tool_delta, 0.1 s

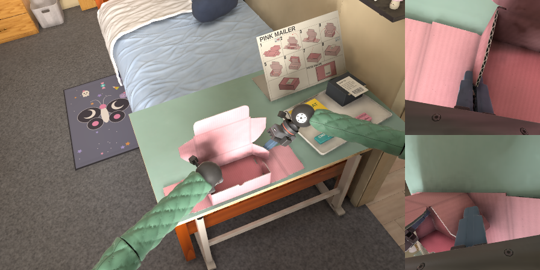R 140 1091 851, -68 72 -15, 67 69 28, 0. L -104 1110 708, -15 91 38, 93 -1 37, 2. Base. Camera 1129, -8 75 65, 99 10 0

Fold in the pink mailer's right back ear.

R483484512488514498500 L500500500501500499498 B500500500
